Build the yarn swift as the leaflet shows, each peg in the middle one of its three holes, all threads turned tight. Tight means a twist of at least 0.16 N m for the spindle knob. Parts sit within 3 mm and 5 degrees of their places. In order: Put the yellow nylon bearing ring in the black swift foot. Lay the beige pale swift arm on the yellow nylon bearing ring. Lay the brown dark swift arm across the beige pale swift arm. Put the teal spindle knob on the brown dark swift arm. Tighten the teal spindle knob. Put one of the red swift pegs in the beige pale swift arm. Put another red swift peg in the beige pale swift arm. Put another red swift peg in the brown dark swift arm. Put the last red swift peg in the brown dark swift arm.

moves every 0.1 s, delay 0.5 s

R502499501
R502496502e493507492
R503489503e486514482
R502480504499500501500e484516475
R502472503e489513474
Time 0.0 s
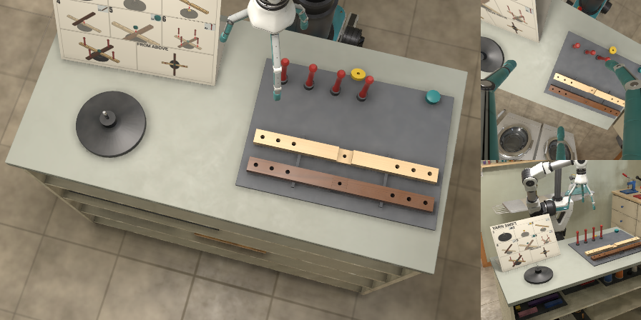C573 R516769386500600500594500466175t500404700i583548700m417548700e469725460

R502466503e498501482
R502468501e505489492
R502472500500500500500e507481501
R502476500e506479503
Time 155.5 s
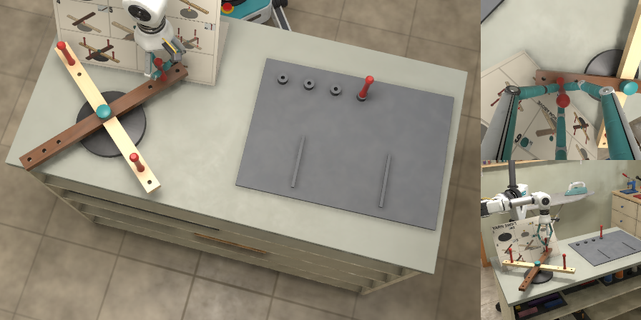C573 R454823404496600498402496482008t500491698i510506698m492505698e382756460

Rt500511496i483491493m516491493
Rt500501500i500500501m500500501
Rt500499500i501500500m499500500
Rt500499500i501500500m499501500
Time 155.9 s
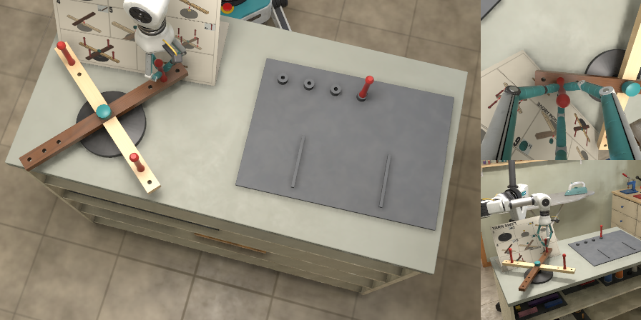C573 R454824404496600498402496482008t500491698i510506698m492506698e382757460

Rt500498499i501500499m499501499
Rt500498499i502501499m498501499
Rt500490501i508505500m492504500
Rt500488502i509505501m490505501
hold
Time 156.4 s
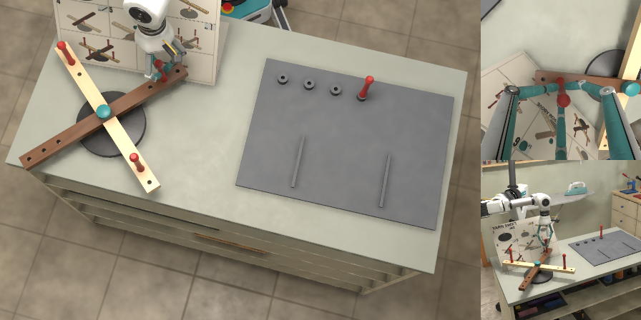C573 R454824404496600498402496482012t500489698i512507699m490507699e382757460

hold
Rt500498500m498501500
Rt500499500
R501493502
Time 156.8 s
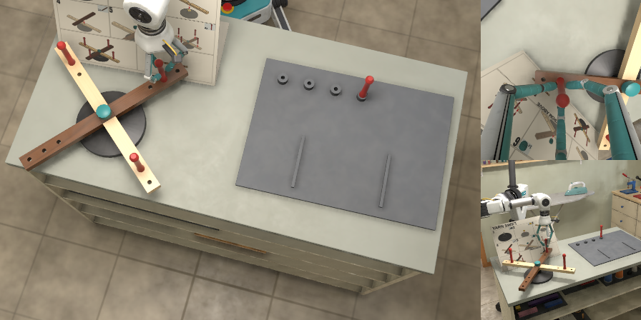C573 R454824404496600498402496482030t500479699i519511699m482510699e382757460

R501483502
R501468502
R502455502
R514452501500498500500
R533461500500495500500e525470487
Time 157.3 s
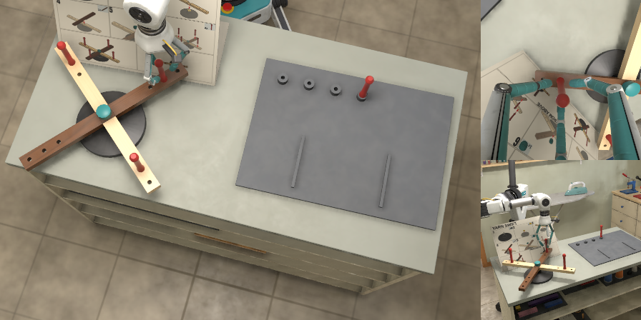C573 R454824404496600498402496482037t500475699i521512699m478513699e382756460

R551477499501493500500e535467481
R561489498501493500500e542471477
R563498498501493500500e544476477
R563502499500493499500e546480478
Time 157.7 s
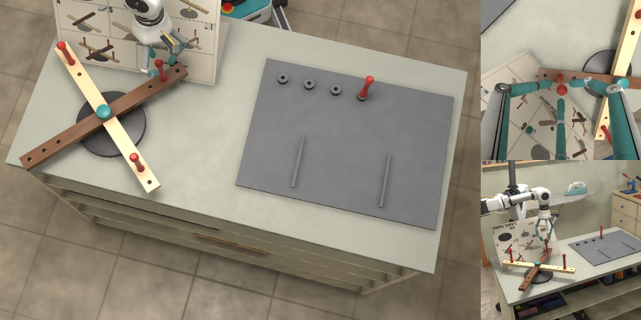C573 R455810404496600498402496482038t500475699i521512699m478513699e384752459

R563504499500493499500
R563504499500493499500
R563504498500493499500
R563504498500493498500e550493484
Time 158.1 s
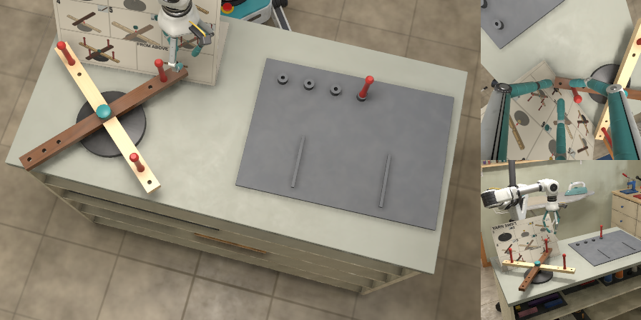C573 R475805403496600499404496473038t500475699i521512699m478513699e399740451

R563504499500493498500e552495486
R563504499500492499500e554497488
R563504499500492499500e556501489
R563504498500493499500e557504491
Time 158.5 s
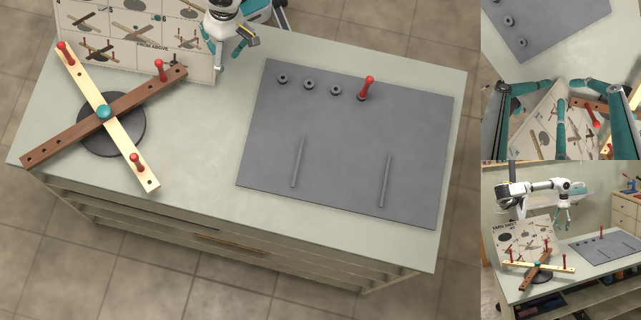C573 R498807402496600499406496465038t500475699i521512699m478513699e418734444

R563504499500493499500e558506494
R563504499500493499500e559508497
R563504499500493498500e559511499
R563504499499493498500e560513502
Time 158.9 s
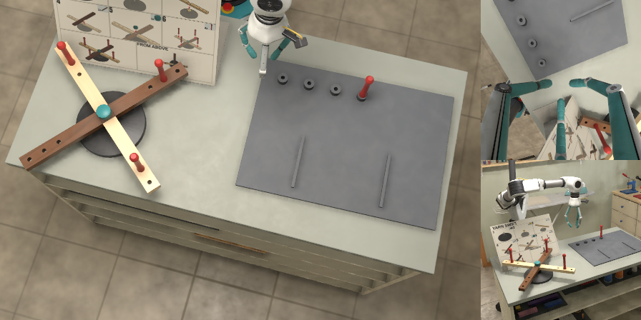C573 R521809402497600499410497456038t500475699i521512699m478513699e439732440

R562505498499493499500e564516506
R562506499499492499500e567518510
R561509499500493499500
R558514499500493499500
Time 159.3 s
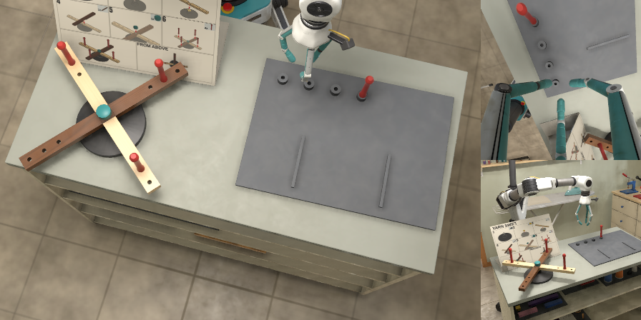C573 R544810401498600500414498448038t500475699i521512699m478513699e461735439

R547518499500494499500
R531521500499495499500
R516517501
hold
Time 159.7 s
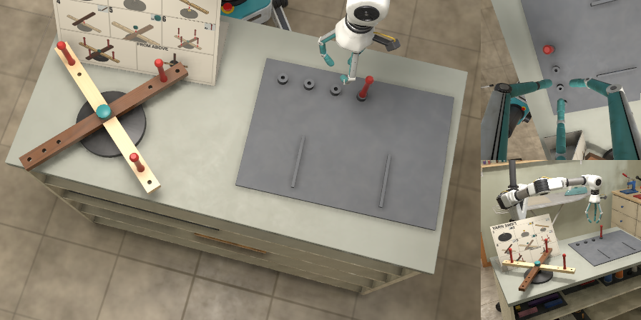C573 R566813400499600500419499441038t500475699i521512699m478513699e485740442

R501502501
hold
hold
R500508502
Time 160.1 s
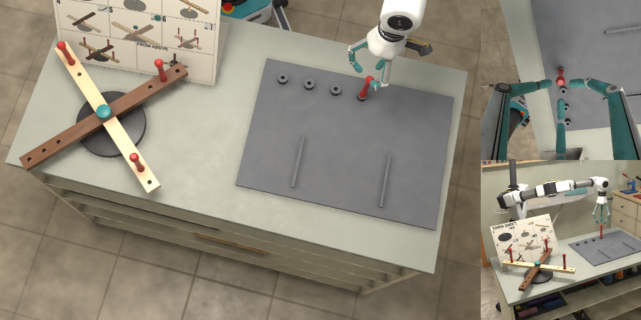C573 R580820399499600501423500436038t500475699i521512699m478513699e501749448

R499517502
R499528502
R499531501e500514496
R500530502
R500524502
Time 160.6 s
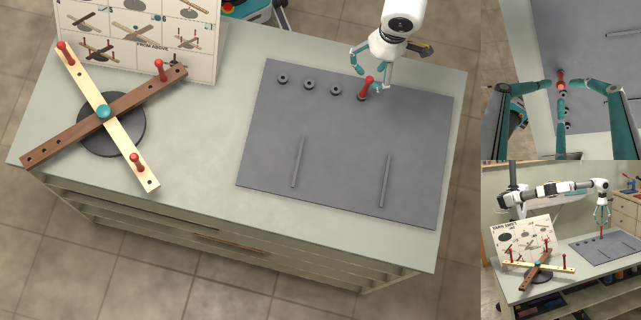C573 R580821399500600500423500436038t500475699i521512699m478513699e501750447

R500514503
R500506502
R500501502
hold
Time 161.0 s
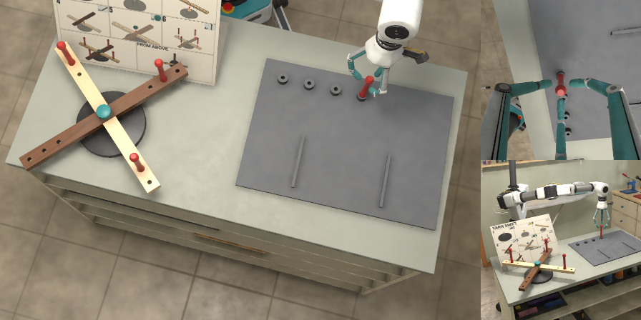C573 R580831399500600500423500436038t500475699i521512699m478513699e500754445

hold
Rt500502500i498499500m502499500
Rt500508500i493496500m507496500
Rt500512500i490494500m510494500
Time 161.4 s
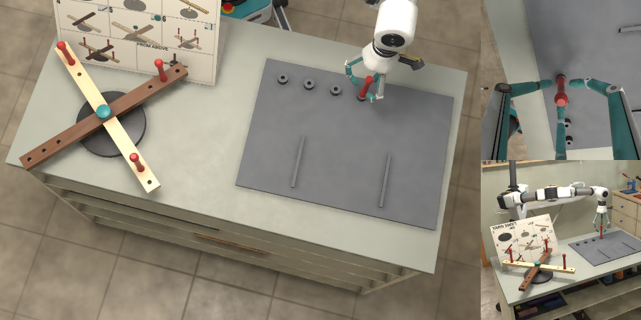C573 R580837399500600500423500436038t500475699i521512699m478513699e500756445

Rt500511500i490494500m510494500
Rt500507498i491495497m509495497
Rt500501500i499499500m501499500
Rt500505499i493496498m507496498
Rt500516494i481489492m519489492
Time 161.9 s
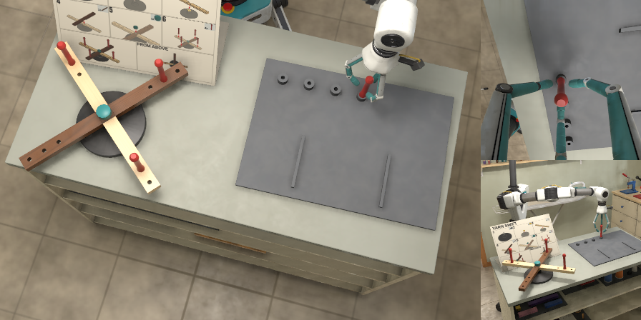C573 R580837399500600500423500436027t500481699i517510699m483510699e499756445

Rt500525489i469482484m531482484
hold
R500497502t500521491i472484485m528483485
R500491502t500520492i472484486m527483486
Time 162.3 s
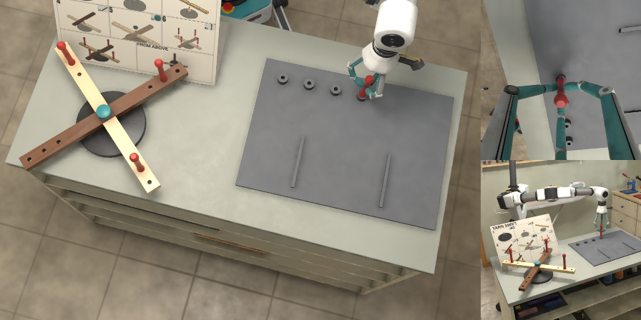C573 R580837399500600500423500436012t500488699i511506699m489506699e499756445

R499483501t500519492i473484486
R491478500500501500500i472484486m528483486
R480477498500502500500
R463479494500503500500e464482486
